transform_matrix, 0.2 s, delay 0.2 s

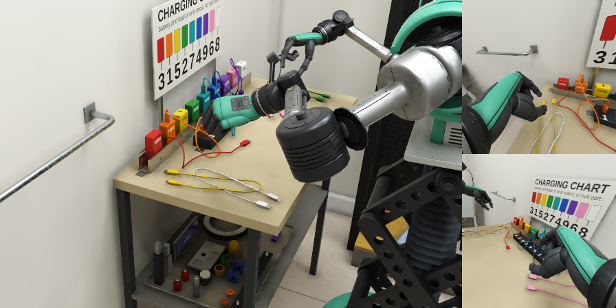R 456 -303 162, 7 62 -78, 79 45 42, 27, tips 15 18 125, 15 76 126, 7 44 74, -10 40 66, -22 39 59. L 493 151 162, 49 -27 -83, -74 -63 -23, 11, tips 15 -28 124, 15 -66 126, 7 -43 74, -10 -40 66, -21 -39 59. Base. Camera 17 1188 744, 33 -80 -50, -91 -40 4
right matrix: -0.614 0.786 0.068 0.456 0.645 0.450 0.618 -0.303 0.455 0.423 -0.784 0.162; gripper: 0.027; thumb: 0.015 0.018 0.125; index: 0.015 0.076 0.126; middle: 0.007 0.044 0.074; ring: -0.010 0.040 0.066; little: -0.022 0.039 0.059
left matrix: 0.466 -0.738 0.488 0.493 -0.725 -0.634 -0.268 0.151 0.508 -0.229 -0.831 0.162; gripper: 0.011; thumb: 0.015 -0.028 0.124; index: 0.015 -0.066 0.126; middle: 0.007 -0.043 0.074; ring: -0.010 -0.040 0.066; little: -0.021 -0.039 0.059
base: 0.000 0.000 0.000

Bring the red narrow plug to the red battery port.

right matrix: -0.614 0.787 0.068 0.456 0.645 0.450 0.618 -0.303 0.456 0.423 -0.783 0.162; thumb: 0.015 0.017 0.124; index: 0.015 0.076 0.125; middle: 0.006 0.043 0.073; little: -0.021 0.039 0.059
left matrix: 0.276 -0.875 0.399 0.504 -0.897 -0.383 -0.219 0.152 0.345 -0.297 -0.890 0.158; thumb: 0.015 -0.029 0.124
